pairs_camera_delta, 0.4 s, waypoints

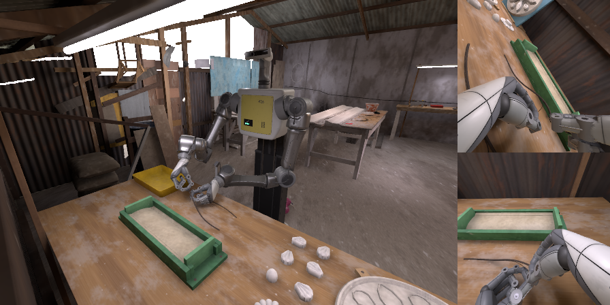R -193 174 967, 48 88 -1, -79 42 -44, 0, tips 19 46 123, 20 57 124, 7 48 68, -11 46 60. L -179 211 966, -96 26 -12, -25 -57 79, 0, tips 19 -46 122, 20 -56 123, 7 -47 74, -11 -44 66. Base. Camera 1382, 0 -94 -33

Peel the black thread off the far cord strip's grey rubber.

R: position x=+0 y=+0 z=+0 thumb thumb_x=+4 thumb_y=+30 thumb_z=-19 index index_x=+6 index_y=-27 index_z=-21 middle middle_x=+0 middle_y=+0 middle_z=+0 ring ring_x=+0 ring_y=+0 ring_z=+0 | L: position x=+4 y=-1 z=+0 rotation rx=-0.5 ry=+0.9 rz=-0.9 thumb thumb_x=+4 thumb_y=-27 thumb_z=-16 index index_x=+6 index_y=+25 index_z=-19 middle middle_x=+0 middle_y=+0 middle_z=-5 ring ring_x=+0 ring_y=-1 ring_z=-4 | base forward=+0 left=-1 turn_left=+0.0
